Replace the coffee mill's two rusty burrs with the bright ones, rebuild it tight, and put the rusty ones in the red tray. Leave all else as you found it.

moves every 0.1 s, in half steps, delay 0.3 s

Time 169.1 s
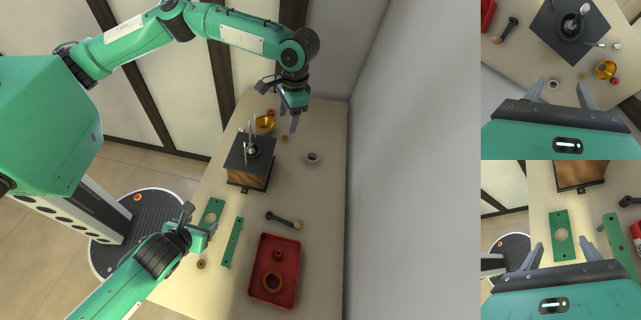C553 R461655310520577561595500470074e396592204 L528616371498600500457500590065e450560422

L529530499471396515500e510546502
L537536498464396510500e507542532
L547542500461398503500e503536553
L559552502460402495500e500536561
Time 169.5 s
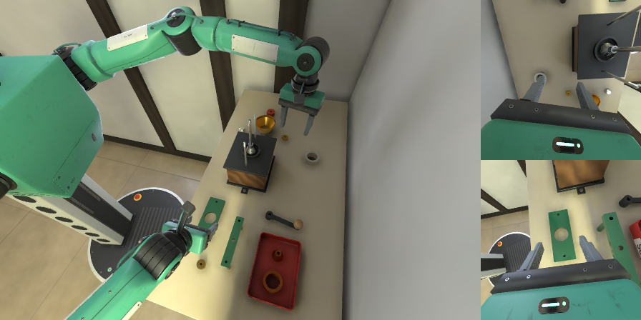C553 R461655310520577561595500470074e396592204 L533622370494599485409500541065e452566419

L568558504463406490500e499538551
L566558505470418487500e500538535
L556552507478436486500e502528514
L535554506488460490500
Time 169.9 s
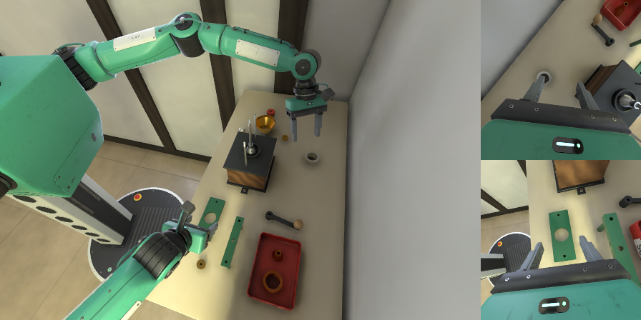C553 R461655310520577561595500470074e395592204 L547634370518589458408500461065e452575432

L514560502495482493500
L502552500499494496500
L498536502
L498516502
